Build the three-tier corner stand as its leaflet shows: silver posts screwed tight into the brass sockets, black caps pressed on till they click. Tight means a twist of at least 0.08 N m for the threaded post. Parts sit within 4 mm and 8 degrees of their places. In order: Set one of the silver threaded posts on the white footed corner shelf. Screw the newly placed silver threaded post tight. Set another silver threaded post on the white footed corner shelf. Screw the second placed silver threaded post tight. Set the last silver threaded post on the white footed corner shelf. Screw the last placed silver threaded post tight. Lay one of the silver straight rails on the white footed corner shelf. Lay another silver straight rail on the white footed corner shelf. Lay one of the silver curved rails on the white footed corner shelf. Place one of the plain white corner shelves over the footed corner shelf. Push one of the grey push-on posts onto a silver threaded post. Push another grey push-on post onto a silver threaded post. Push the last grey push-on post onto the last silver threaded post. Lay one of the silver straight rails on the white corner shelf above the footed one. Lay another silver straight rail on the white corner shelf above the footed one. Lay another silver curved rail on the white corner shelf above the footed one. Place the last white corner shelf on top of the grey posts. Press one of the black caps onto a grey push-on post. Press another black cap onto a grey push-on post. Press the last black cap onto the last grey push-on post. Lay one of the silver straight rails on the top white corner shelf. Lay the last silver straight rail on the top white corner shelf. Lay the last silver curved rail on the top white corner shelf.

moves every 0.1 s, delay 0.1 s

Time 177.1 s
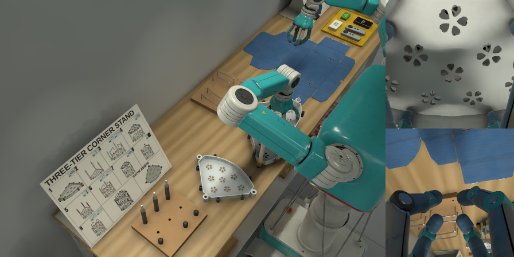C551 R610767593476595480494478403026t500480623i520500623m500519623r480500623e693726590 L579776490501600499487502599126t500578619i574500620m500426621r424500620e531704439

Li484500501m500515501r515500501
L501499499t500493500i486500500m500513500r514500500
L501497499i487500500m500512500r514500500
L501492500t500496500i487500500m500512500r513500500
L500486500t500495500i487500500m500512500r513500500e502491497
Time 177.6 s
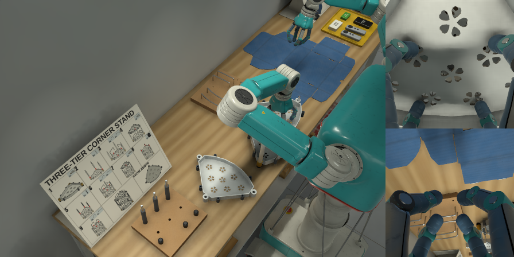C551 R610767593476595480494478403026t500480623i520500623m500519623r480500623e693726590 L579776490502600498487502599094t500557623i547500623m500450623r450500623e531704439

L500481500t500493500i488500500m500512500r512500500e503488496
L499477499t500490500i488500500m500512500r512500500
L494471496t500488500i489500500m500512500r512500500
L486466491501500501500t500489500i490500500m500512500r511500500
L472475482t500488500i496500500m500510500r510500500
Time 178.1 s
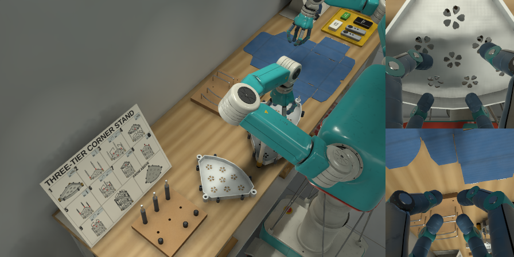C551 R610767594476595480494478403026t500480623i520500623m500519623r480500623e693726590 L578765490502600498487502599067t500546623i531500623m500466623r467500623e531698435

L459489474t500488500i496500500m500505500r504500500
L451500470t500488500m500504500r504500500
L450505469t500488500m500502500r502500500
L451507469500501501500t500491497i485500494m500516494r516500494e491510451
L452507469t500498500i499500500m500501500r501500500e496508453
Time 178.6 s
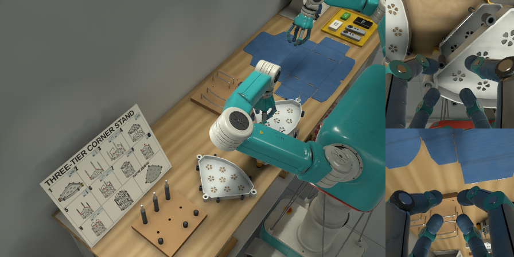C551 R610767593476595480494478403026t500480623i520500623m500519623r480500623e693726590 L556760476502600499487501599039t500528623i524500623m500476623r476500623e524700411

L451507469500500501500t500495498i493500497m500508497r507500497
L451507469t500487496i486500494m500514493r514500494
L450506469t500500501i502500501m500498501r498500501
L451506469i508500503m500491503r492500503
L451507469t500507503i513500505r487500505
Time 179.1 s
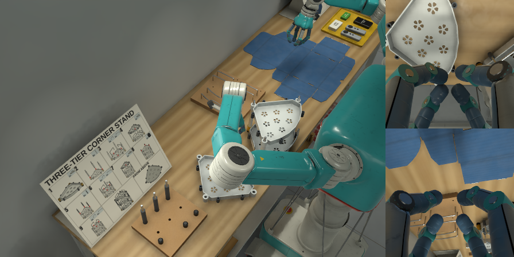C551 R610767593476595480494478403026t500480623i520500623m500519623r480500623e693726590 L531764461501600500487501599015t500517620i512500618m500489618r488500618e524706387

L450507469500500501500
L450506469
L451506470e505503485
L450507469499501501500
L451506470
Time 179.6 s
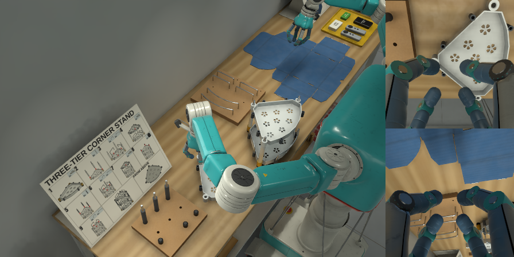C551 R610767593476595480494478403026t500480623i520500623m500519623r480500623e694726590 L501768442501600500487500599033t500523623i523500623m500477623r477500623e527710374

L455506471500500501500
L460505475
L471503481
L481502488
L491500494
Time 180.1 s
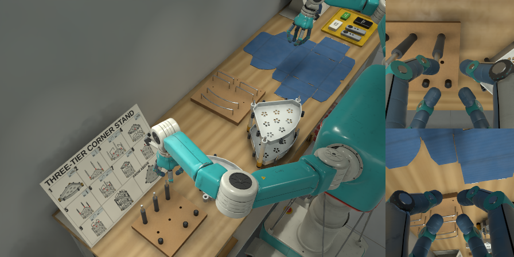C551 R610767593476595480494478403026t500480623i520500623m500519623r480500623e694726590 L479772428501600500488500599034t500523623i524500623m500477623r477500623e527713373

L498499498
hold
hold
L501504499
L501511499
